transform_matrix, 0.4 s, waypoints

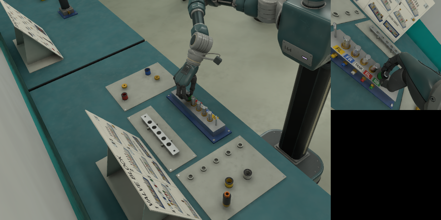R 454 -203 868, 0 0 -100, 98 18 0, 20, tips 14 28 124, 23 63 126, 6 62 126, -10 43 56, -22 42 51. Base. Camera 957 577 1733, -31 -63 -71, -84 54 -11
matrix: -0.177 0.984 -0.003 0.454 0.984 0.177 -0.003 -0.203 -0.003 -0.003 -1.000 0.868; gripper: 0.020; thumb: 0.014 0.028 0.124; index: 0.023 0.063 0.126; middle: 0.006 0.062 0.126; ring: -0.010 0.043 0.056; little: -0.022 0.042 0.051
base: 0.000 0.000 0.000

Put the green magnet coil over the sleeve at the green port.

matrix: -0.176 0.984 -0.004 0.453 0.984 0.176 -0.004 -0.203 -0.003 -0.005 -1.000 0.869; gripper: 0.018; little: -0.021 0.042 0.051
